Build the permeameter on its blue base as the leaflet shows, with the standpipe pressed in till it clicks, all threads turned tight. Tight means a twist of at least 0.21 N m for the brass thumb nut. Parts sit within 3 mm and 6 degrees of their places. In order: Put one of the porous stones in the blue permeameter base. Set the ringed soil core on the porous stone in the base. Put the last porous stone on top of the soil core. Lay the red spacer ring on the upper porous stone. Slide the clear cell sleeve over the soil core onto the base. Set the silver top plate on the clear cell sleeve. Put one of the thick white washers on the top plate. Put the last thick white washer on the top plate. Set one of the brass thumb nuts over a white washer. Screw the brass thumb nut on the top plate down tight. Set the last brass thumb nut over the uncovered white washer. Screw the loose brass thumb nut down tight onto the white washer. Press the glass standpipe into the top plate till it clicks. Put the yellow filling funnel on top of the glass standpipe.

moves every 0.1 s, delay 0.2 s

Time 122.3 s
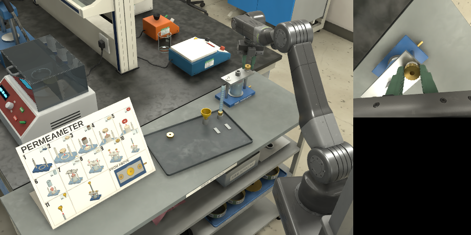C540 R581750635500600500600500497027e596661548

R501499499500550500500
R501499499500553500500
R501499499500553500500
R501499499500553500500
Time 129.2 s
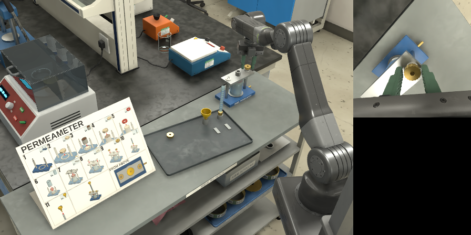C540 R581750635500600500600500498027e596661549

R501499499500522500493
R501499499500542500504
R501499499500551500500
R501499499500552500500
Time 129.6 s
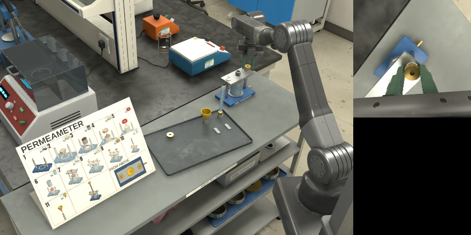C540 R581750635500600500597500476027e596661549

R500499499500553500500
R500499499500553500500
R500499499500553500500
R500499499500553500500
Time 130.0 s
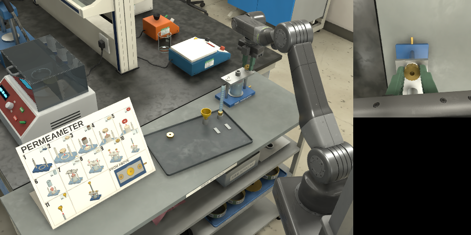C540 R581750635500600500552500415027e596661548

R500499499500553500500
R501499499500553500500
R501499499499553500500
R501499499499553500500
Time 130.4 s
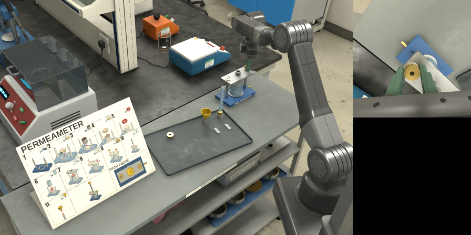C540 R581750635500600500477500403027e596661548

R500499499500553500500
R500499499500553500500
R500499499500553500500
R501499499500553500500
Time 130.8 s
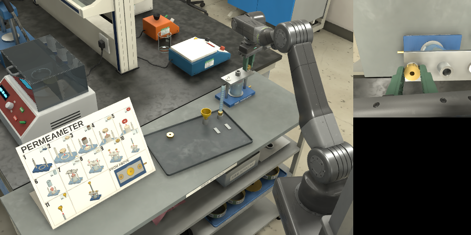C540 R581750635500600500415500448027e596661548

R501499499500553500500
R501499499500553500500
R501499499500553500500
R501499499500553500500
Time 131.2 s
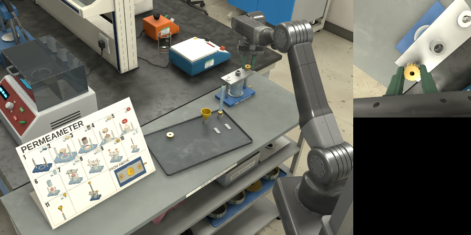C540 R581750635500600500403500523027e596661548

R501499499500553500500
R501499499500553500500
R501499499500553500500
R501499499500553500500
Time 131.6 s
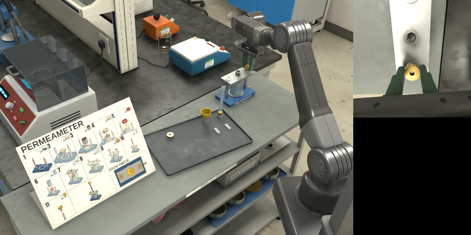C540 R581750635500600500448500585027e596661548

R501499499500553500500
R501499499500553500500
R501499499500553500500
R501499499500549500512
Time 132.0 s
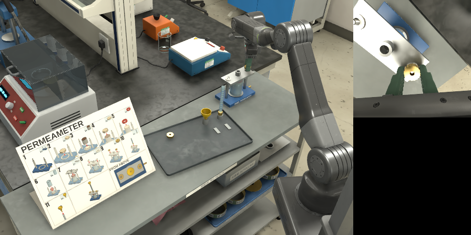C540 R581750635500600500524500597027e596661548

R501499499500531500500
hold
hold
hold
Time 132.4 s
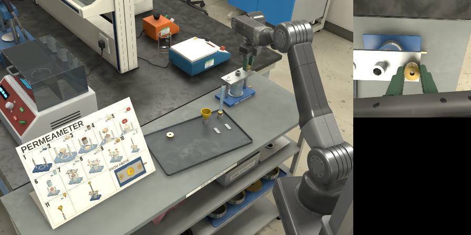C540 R581750635500600500572500569039e596661549

R500499499500500500500
hold
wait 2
R501500499500478500500
R501500499500456500500
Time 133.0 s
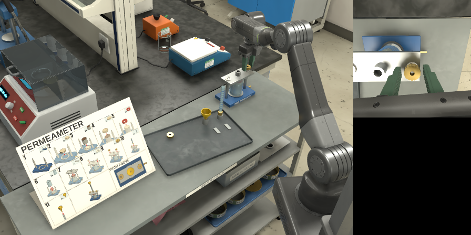C540 R581750635500600500572500569039e596661549

R501499499500448501500
R501499498500448501500
R501499499500447500500
R501499499500447500500
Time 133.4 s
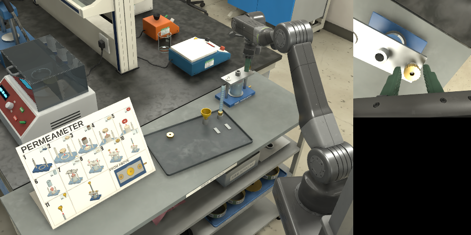C540 R581750635500600500511500599039e597661549

R500499499500447500500
R501499499500447500500
R501499499500447500500
R501499499500447501500
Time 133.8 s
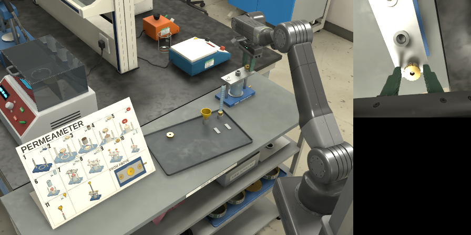C540 R581750635500600500437500578039e596661549

R501499499500447501500
R501499499500447500500
R501499499500448500500
R500499499500448500500
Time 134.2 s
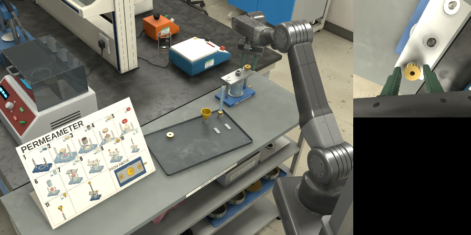C540 R581750635500600500400500510039e596661549

R501499499501447500500
R500499499501447500500
R501499499500447500500
R501499499500447500500
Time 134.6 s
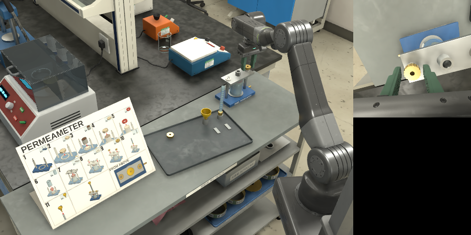C540 R581750635500600500422500437039e596661548

R501500499500447500500
R500499499500447500500
R500499499500447500500
R501499499500447501500
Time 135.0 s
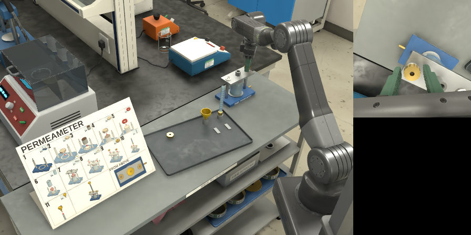C540 R581750635500600500490500401039e596661549

R501499499500447501500
R501499499500448500500
R501499499501448500500
R501499499501447500500
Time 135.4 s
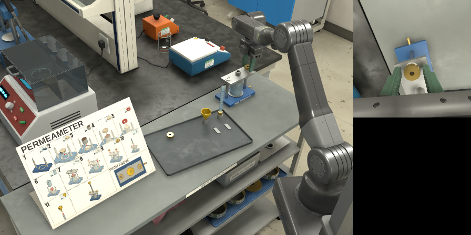C540 R581750635500600500563500422039e596661549

R501499499500447500500
R500499499500451500500
R500499499500469500500
R501499499500488500500
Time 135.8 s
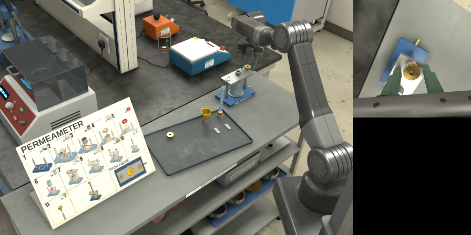C540 R581750635500600500599500488039e596661549

hold
R501499499500500500482
hold
hold
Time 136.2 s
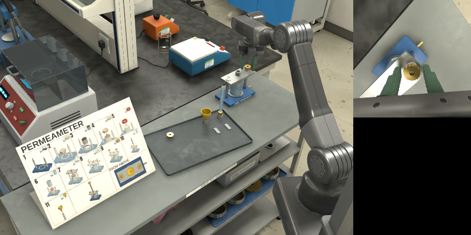C540 R581750635500600500600500498039e596661549

hold
hold
hold
R501500499500504501494
R501500499500522500500
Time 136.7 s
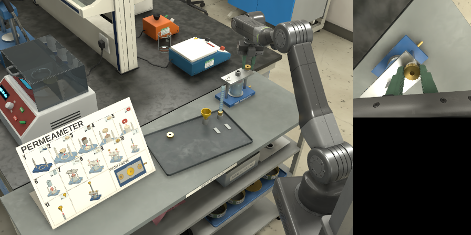C540 R581750635500600500600500498027e596661549

R501500499500542500500
R501500499500551500500
R501500499500553500500
R501500499500553500500
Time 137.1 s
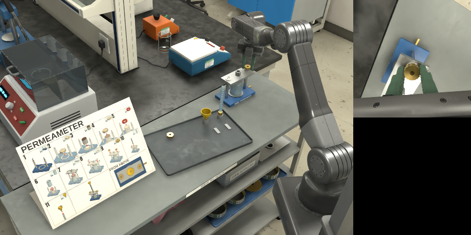C540 R581750635500600500586500450027e596661549

R501500499500553500500
R501500499500553500500
R501500499500553500500
R501500499500553500500
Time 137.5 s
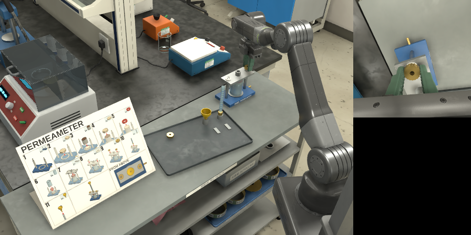C540 R581750635500600500525500403027e596661549

R501500499500553500500
R501500499500552500500
R501500499500552500500
R501500499499553500500
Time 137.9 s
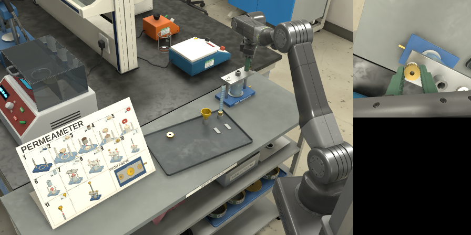C540 R581750635500600500450500414027e596661548

R501500498499553500500
R501500498500553500500
R501500498500553500500
R501500498500553500500
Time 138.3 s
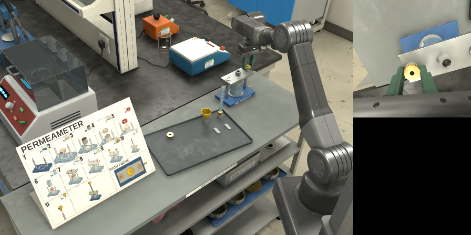C540 R581750635500600500403500474027e596661548

R501500498499553500500
R501500498499553500500
R501500499500553500500
R501500499500553500500
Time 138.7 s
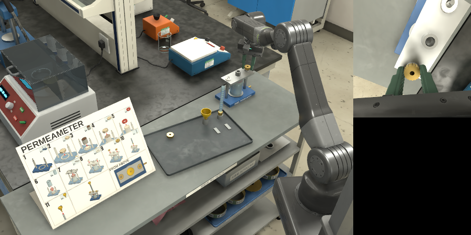C540 R581750635500600500414500550027e596661548

R501500499500553500500
R501500499500553500500
R501500499499553500500
R501500499499553500500
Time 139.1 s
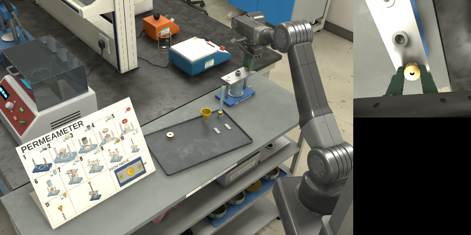C540 R581750635500600500475500597027e596661548

R501500499500553500500
R501500499500553500500
R501500499500549500512
R501500499500531500500
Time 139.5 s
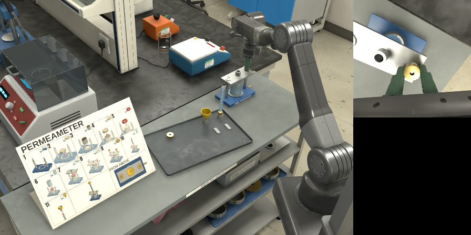C540 R581750635500600500551500586027e596661549

hold
hold
R501500499500500500500
hold
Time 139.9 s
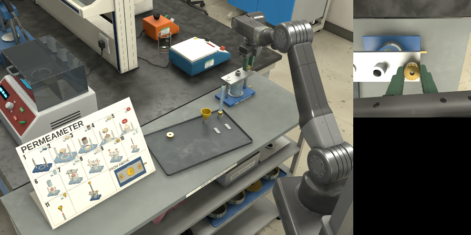C540 R581750635500600500572500569027e596661549

hold
hold
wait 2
R500498499500478500500
R500498499500456500500
